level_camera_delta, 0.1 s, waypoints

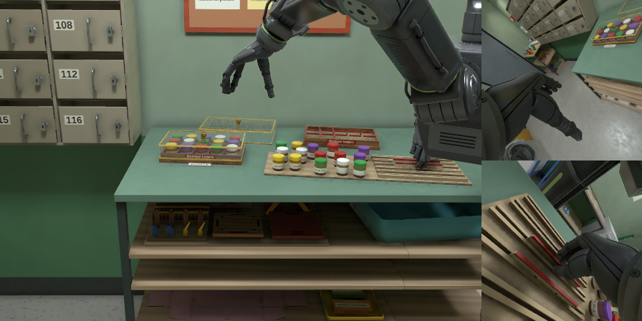R 567 550 1505, -22 97 3, -13 0 -99, 6, tips 12 31 105, 20 49 105, 5 48 105, -8 33 55, -18 33 50. L 23 232 1091, 0 100 0, 87 0 -50, 81, tips 13 10 103, 18 -89 104, 3 -90 105, -11 -90 102, -24 -88 86. Base. Camera 581, 0 34 94, 100 -1 0

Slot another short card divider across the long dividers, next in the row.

R500499500500500500495t500504500i500496500m500494500r500501499l501500499 L500500500500500500500 B500500500
